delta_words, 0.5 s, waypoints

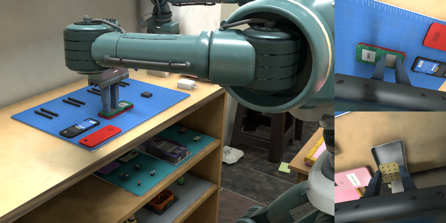R -7 388 1347, 6 100 8, -79 0 61, 40. L -153 429 973, 0 100 -1, -57 0 -82, 21. Base. Camera 458, 0 41 91, 100 -1 0

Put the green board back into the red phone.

R right 0 close 3 L left 2 down 2 near 1 tipleft 1 close 4 B500500500
